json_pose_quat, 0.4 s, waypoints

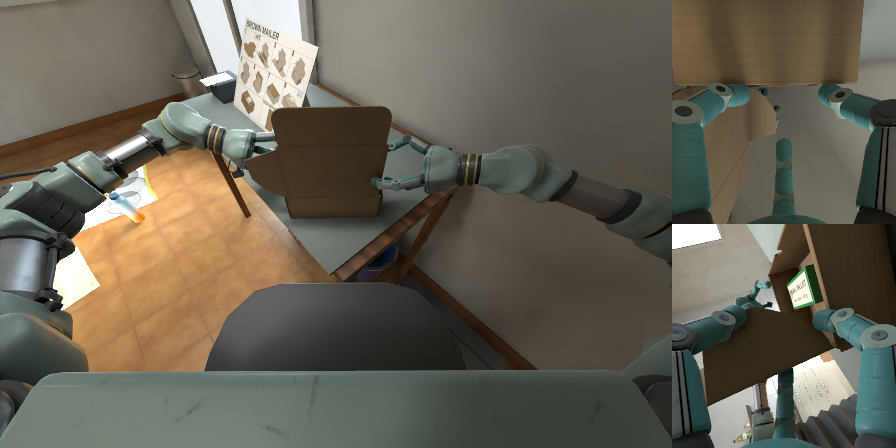R 492 -112 147, 39 86 -34, -70 3 -71, 70, tips 0 -46 146, 33 19 146, -38 24 146. L 550 113 123, 0 -91 -41, 87 21 -45, 69, tips 0 43 146, 36 -22 146, -37 -22 147. Base. Head 0 54. Camera 97 -2 486, 59 0 -81, 0 -100 0
{"right": {"position": [0.492, -0.112, 0.147], "rotation": [0.568, -0.690, 0.442, 0.083], "gripper": 0.070, "thumb": [0.000, -0.046, 0.146], "index": [0.033, 0.019, 0.146], "middle": [-0.038, 0.024, 0.146]}, "left": {"position": [0.550, 0.113, 0.123], "rotation": [0.275, 0.422, 0.727, -0.467], "gripper": 0.069, "thumb": [0.000, 0.043, 0.146], "index": [0.036, -0.022, 0.146], "middle": [-0.037, -0.022, 0.147]}, "base": [0.000, 0.000, 0.000], "head": [-0.003, 0.937]}

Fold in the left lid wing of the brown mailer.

{"right": {"position": [0.498, -0.106, 0.139], "rotation": [0.628, -0.676, 0.370, 0.110], "gripper": 0.057, "thumb": [0.000, -0.042, 0.146], "index": [0.031, 0.018, 0.145], "middle": [-0.030, 0.020, 0.145]}, "left": {"position": [0.549, 0.113, 0.116], "rotation": [0.268, 0.421, 0.729, -0.469], "gripper": 0.076, "thumb": [0.000, 0.046, 0.148], "index": [0.043, -0.020, 0.146]}, "head": [-0.006, 0.936]}
